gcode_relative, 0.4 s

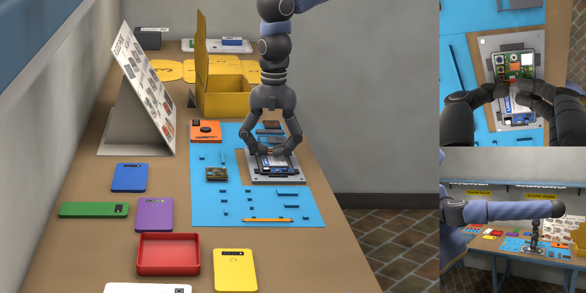R 749 -419 26, -1 0 -100, -99 -11 1, 10, tips 0 -17 159, 15 15 161, -15 15 160. Base. Camera 514 1229 622, 20 -92 -33, -97 -22 3

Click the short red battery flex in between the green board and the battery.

G91 G1 X-0.1 Y-0.3 Z-3.7 A0.0 B0.0 C0.0 S9.3
M100 (thumb) 0.0 1.0 -0.5
